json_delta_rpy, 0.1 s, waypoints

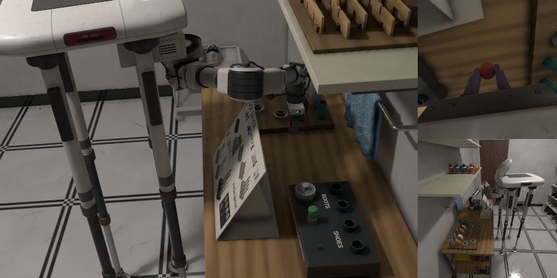R 600 -87 121, 0 1 -100, 21 98 1, 31. Base. Camera 47 -1393 1091, 15 80 -58, 97 -23 -7

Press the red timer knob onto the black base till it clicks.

{"arm": {"position": {"x": -2.4, "y": -33.1, "z": 1.5}, "rotation": {"roll": -0.3, "pitch": 0.3, "yaw": -0.5}, "grip": 0.19}, "base": {"forward": -0.2, "left": -0.1, "turn_left": 0.0}}
